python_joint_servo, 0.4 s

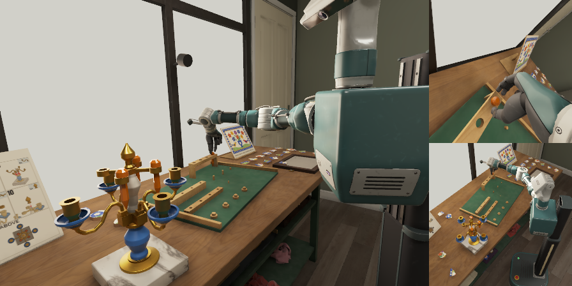R joints 74 67 -67 51 43 -85 79, 508 -700 111, 0 0 -100, -10 -100 0, 37, tips 15 21 124, 24 73 125, 6 73 125, -10 40 66, -22 39 60. Torso joints 633. Base. Camera 248 553 399, 19 -96 -19, -98 -18 -4
arm.servo_j([1.285, 1.178, -1.163, 0.891, 0.757, -1.476, 1.375])
arm.gripper.move(0.037)
arm.move_thumb(0.015, 0.021, 0.124)
arm.move_index(0.024, 0.073, 0.125)
arm.move_middle(0.006, 0.073, 0.125)
arm.move_ring(-0.010, 0.040, 0.066)
arm.move_little(-0.022, 0.039, 0.060)
torso.move(0.633)
base.move(0.000, 0.000, 0.000)

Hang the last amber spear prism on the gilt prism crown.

arm.servo_j([1.259, 1.178, -1.162, 0.892, 0.763, -1.456, 1.391])
arm.move_thumb(0.015, 0.020, 0.124)
arm.move_ring(-0.010, 0.040, 0.065)
